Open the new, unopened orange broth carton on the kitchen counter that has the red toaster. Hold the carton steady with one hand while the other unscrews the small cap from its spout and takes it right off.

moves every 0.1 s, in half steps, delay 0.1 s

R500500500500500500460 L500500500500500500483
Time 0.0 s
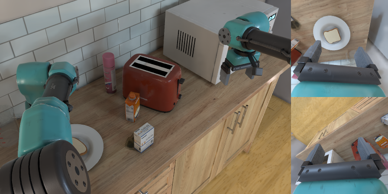C542 R579657445501600499406500466094 L429668395501600500406501465094

R496500500500504500460 L506502505501494494500
R488502501500512500460 L513506509499486488500
R474504501500522500500 L524514521500474478500
R460504502500530500460 L539522532501464468500
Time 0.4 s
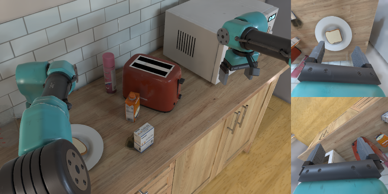C542 R577657445501600500403501474081 L432670397509600501411509456077

R449506503500534500462 L548528543500458462500
R447508502500534500500 L551528546500456460500
R445508502500534502500 L551530546502456460500
R445508502500534502500 L549528545502458462500
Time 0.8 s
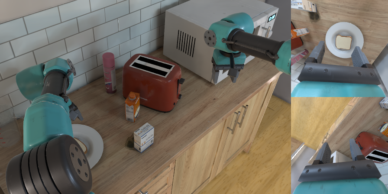C542 R565658445500600499400500500045 L443676407536593509435532431077

R445508502500536500500 L549528547500458462500
R445508502500536500500 L549528549500456460500
R445508502500534500500 L547528547502456460500
R447510502500534500500 L547528547502456462500
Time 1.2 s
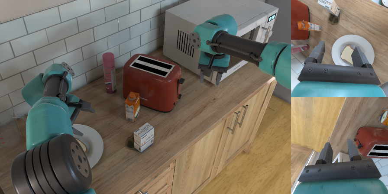C542 R553660446501600500404501526043 L453682417556579524472546415077

R447510502500534502500 L545528547502456462500
R445510502500536502500 L547530549500456460500
R445512502500536500500 L545532549500456460500
R447512502500534500500 L543530549502456462500
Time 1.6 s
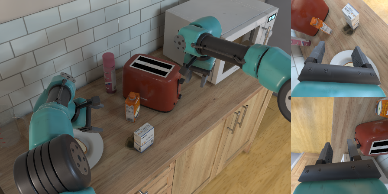C542 R542663446500600499414500551043 L463688428565561545515548413077

R447512502500534500500 L541532547502456462500
R447514502500534500500 L541532547502456462500
R445516502500534500500 L539532546502456462500
R449518503500534500500 L539534546502458462500
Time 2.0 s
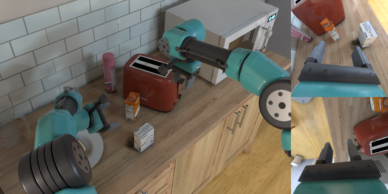C542 R530665447500600500430500571043 L472695438562542566554538425077

R449522503500534500500 L537536546502456460500
R451522503500534502500 L536540542500456460500
R458526502500536502500 L530538537500456462500
R468528503500536500500 L525536533502458462500
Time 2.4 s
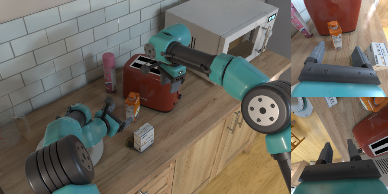C542 R519671447500600500454500589043 L481703449545524586586515451077

R478526502500530500500 L516530524502462466500
R490520501500522500500 L506522515501470476500
R496510500502514500500 L503512506500480484500
R498506500
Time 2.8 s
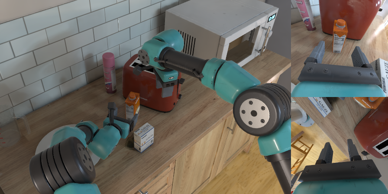C542 R517675447500600500467500595043 L482707452531518593595500468077

R500500500500502500500 L502500500
hold
L500500500
L501504506
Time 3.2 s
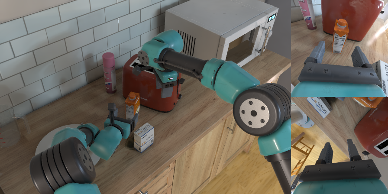C542 R517675447500600500468500595043 L482708452531517594595500469077

L504508515
L511516531
L515526550
L520530560500500500497
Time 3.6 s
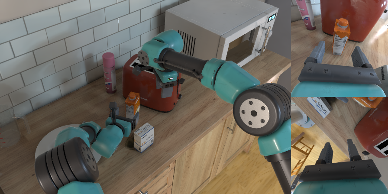C542 R517675447500600500468500595043 L484711458531517593595500468077

L518524556
L515516546
L509506531500498500497
L504504517
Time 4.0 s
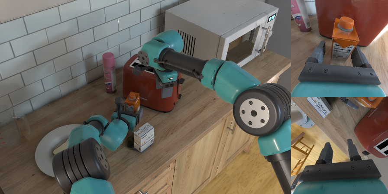C542 R517675447500600500468500595043 L488715468531517593595500469071

L501500506500500500497
hold
L500500500500500500497
hold
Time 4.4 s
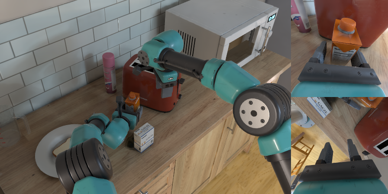C542 R517675447500600500468500595043 L488715469531517593595500469065

L500500500500500500497
hold
L500500500500500500497
hold
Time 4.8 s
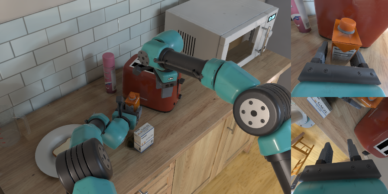C542 R517675447500600500468500595043 L488715469531517593595500469059

L500500500500500500497
hold
L500500500500500500497
hold
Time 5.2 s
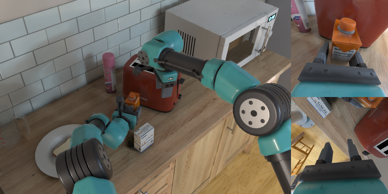C542 R517675447500600500468500595043 L488715469531517593595500469053

L500500500500500500497
hold
L500500500500500500497
hold
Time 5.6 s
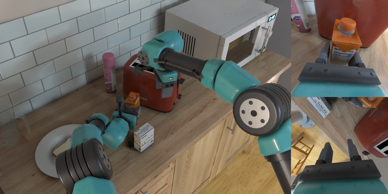C542 R517675447500600500468500595043 L488715469531517593595500469047

L500500500500500500497
hold
L500500500500500500497
hold
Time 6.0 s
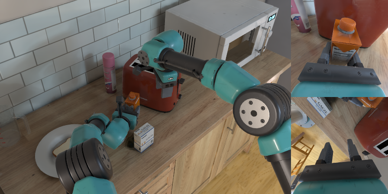C542 R517675447500600500468500595043 L488715469531517593595500469043

hold
hold
hold
R492502499 L499494494502506500500
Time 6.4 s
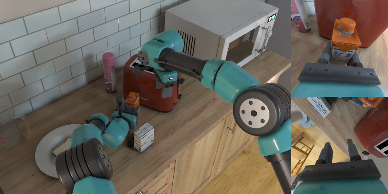C542 R517675447500600500468500595043 L488715469531517593595500469043

R484502500 L500486484500514500500
R468506501 L498478466500522500500
R452510501 L501474450500530500500
R431516503 L505484436500532500500
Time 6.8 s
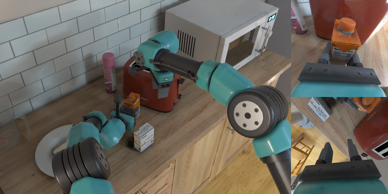C542 R510676447500600500468500595043 L488711462545517588589500454043

R421522504 L511494435500534500500
R415538503 L514512445500534500500
R419550502 L512522461500532500500
R447550502 L508524479500526500500
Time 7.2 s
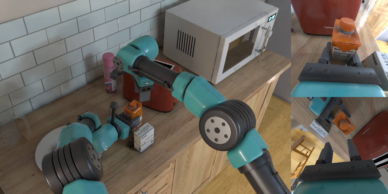C542 R491685448500600500468500595043 L490713450566517573574500433043

R478536502 L505516490500520500500
R494516501
hold
R500500500
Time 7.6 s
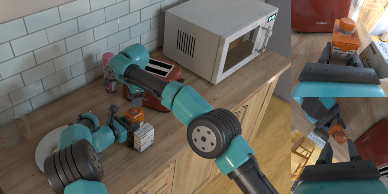C542 R490688448500600500468500595043 L491715449571517568569500428043

hold
R500502500500500500493
R500510498
R500522498
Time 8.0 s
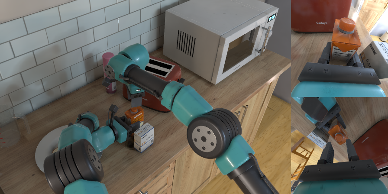C542 R490690448500600500468500595036 L491715449571517568569500428043

R500536500
R500544500
R500536500
R500524500
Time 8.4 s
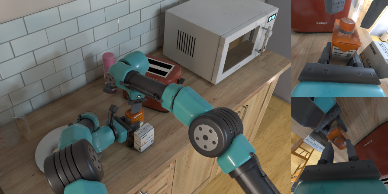C542 R490698448500600500468500595036 L491715449571517568570500428043

R500510500
hold
hold
R500500500500500500464
hold
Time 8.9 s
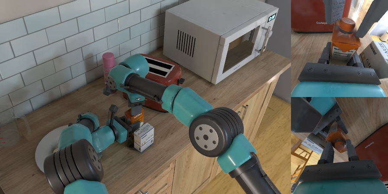C542 R490699448500600500468500595035 L491715449571517568570500428043

hold
hold
hold
hold
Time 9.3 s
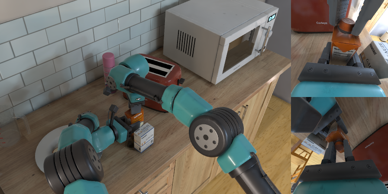C542 R490699448500600500468500595024 L491715449571517568570500428043

R500500500500496500500
R500500500500476500500
R500500500500452500500
R500500500500422500500
R500500500500400500500
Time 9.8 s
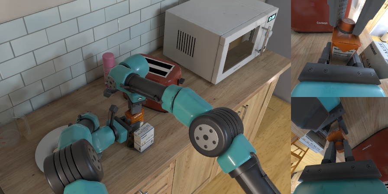C542 R490699448500600500447500585023 L491715449570517569570500429043

R500500500502394500500
R500500498502392500500
R502500498500396498500
R502500498500396498500
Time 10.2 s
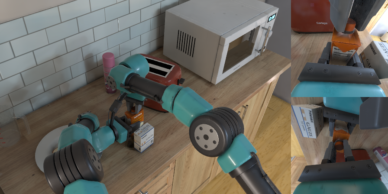C542 R490699448500600500401500513023 L491715449571517569570501428043

R502500500500394498500
R502500500500394498500
R502500500500394500500
R502500500500394500500
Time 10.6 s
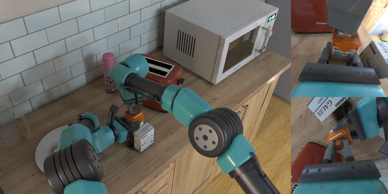C542 R490699448499600500421499438023 L491715449571517568569501428043

R502500500502396498500
R502500500502396498500 L498502500
R502500500502396498500
R504500500502394498500
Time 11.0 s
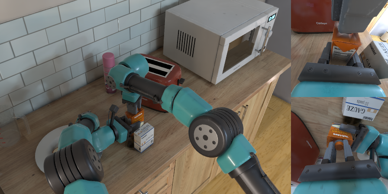C542 R489698448500600500478500402023 L491715449571517568569501428043

R504500500500394500500
R504500502500394500500
R504500502502394498500
R502500502502394498500
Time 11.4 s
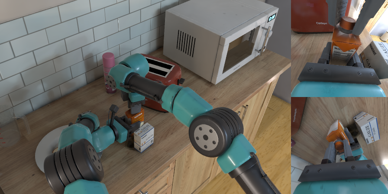C542 R490698448500600500562500421023 L491714449571517568569500428043

R502500502502394500500
R502500502502396500500 L498502500
R502500502502394500500
R502500502502394500500
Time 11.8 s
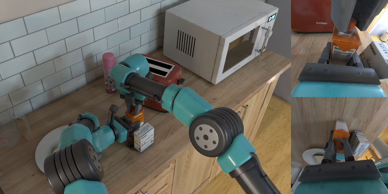C542 R490698447500600500598500480023 L491715450571517568569500428043

R502498502502398500500
R500498502502416500500
R500498502502436500500
R500496502500462500500
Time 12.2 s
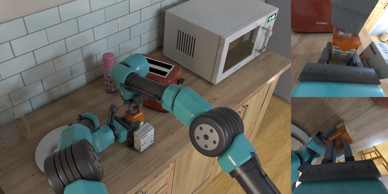C542 R490698448500600500586500551023 L491715450571517568569499428043

R500490502
R500486502
R500482500
R500486500
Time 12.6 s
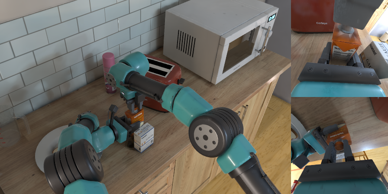C542 R490696448500600500583500556023 L491715449571517568569500428043

hold
hold
R512496497
R529492493
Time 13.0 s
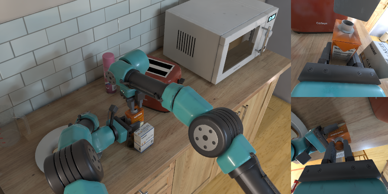C542 R490694448500600500583500555023 L491715449571516568569500428043

R556486488
R574488482
R589492479
R591504479
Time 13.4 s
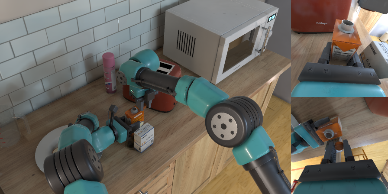C542 R503692445500600500583500555023 L491715449571516568569500428043

R590520481
R584538481
R572560484
R552574487
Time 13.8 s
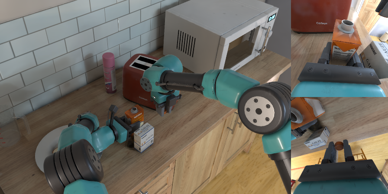C542 R522698441500600500583501555023 L491715449571516568569500428043

R533586493
R517590496
R506584499
R500568500
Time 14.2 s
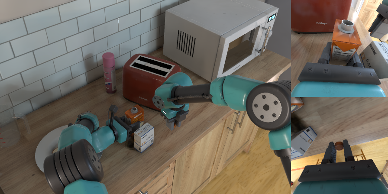C542 R528718439500600499583501556023 L491715449571516568569500428043

R500550500
R500536500
R500524500
R500516500
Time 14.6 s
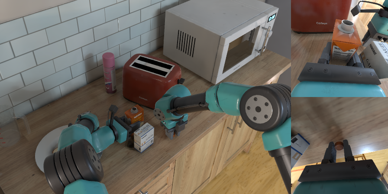C542 R528727439500600499583500556023 L491715449571516568569500428043

hold
hold
R498504502500500500521 L500502500500500502526
hold
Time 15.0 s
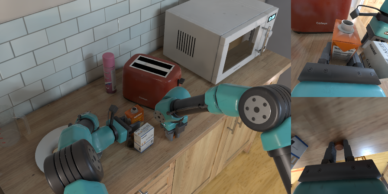C542 R528728439500600500583500555024 L491715449571516568569500428043

R500502500
hold
L500500500
hold
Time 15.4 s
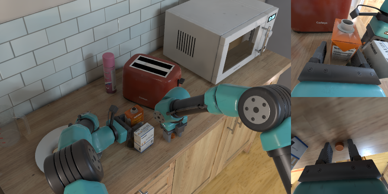C542 R528728439500600500583500555044 L491715449571517568569500428069

R500492500500500500520 L494496495
R500478500 L485490486
R498454500 L469476471
R500428500 L453460453
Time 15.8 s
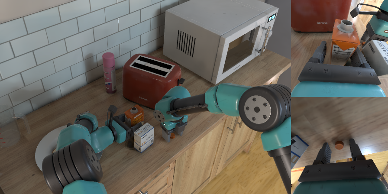C542 R528725439500600500583500555062 L489714447571517568569500428069

R500412500 L443446446500500500512
R500408500 L443440446
R500420498 L453444455
R500444498 L469458469
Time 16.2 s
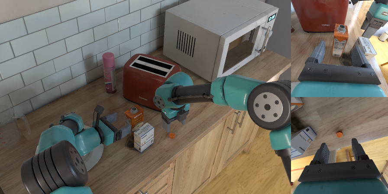C542 R528706439500600500583500555064 L477702436571517569570500428081

R500470500 L484476482
R500488502
hold
hold
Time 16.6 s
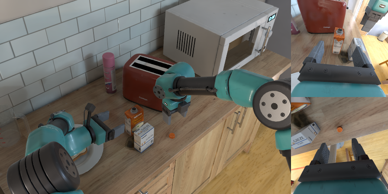C542 R528700439500600500583500555064 L474697433571517568570500428081

hold
hold
hold
hold
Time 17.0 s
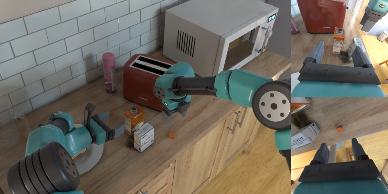C542 R528701439500600500583500555064 L474697433571517568569500428081

hold
hold
hold
hold
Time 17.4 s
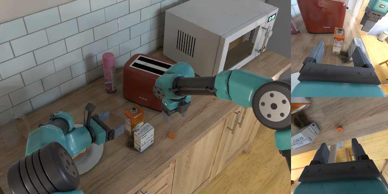C542 R528701439500600500583500555064 L474697433571517568569500428081

done
